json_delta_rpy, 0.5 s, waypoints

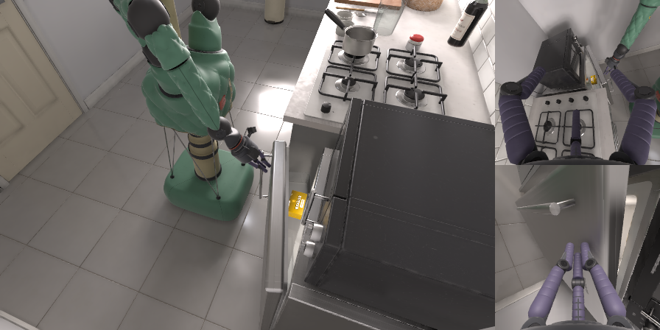R 457 -311 811, 61 17 -77, 61 52 60, 13. L 469 71 1374, 21 -89 -41, -97 -23 0, 102. Camera 612 -913 1613, -22 58 -79, 94 34 -1

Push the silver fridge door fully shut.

{"right": {"position": {"x": 88.7, "y": 20.7, "z": 1.8}, "rotation": {"roll": -0.1, "pitch": -0.7, "yaw": -0.5}}, "left": {"position": {"x": 0.1, "y": -0.6, "z": 0.2}, "rotation": {"roll": -0.1, "pitch": 0.0, "yaw": -0.1}}}
